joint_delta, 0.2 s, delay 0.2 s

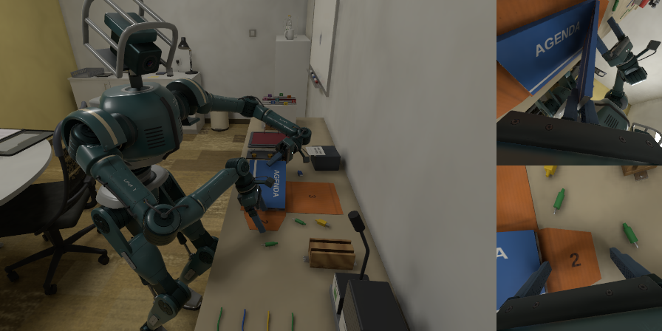R joints 58 13 -78 99 -141 88 60, 456 38 807, 38 11 -92, 33 -94 2, 110. L joints 57 63 -73 77 -34 96 1, 388 272 886, -41 -85 -34, 17 -44 88, 8. Torso joints 348. Base. Camera 762 -697 1435, -39 79 -47, 90 43 -2

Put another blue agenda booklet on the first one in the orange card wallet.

R497486495491493500506500 L499500500496499502497526 B500500500
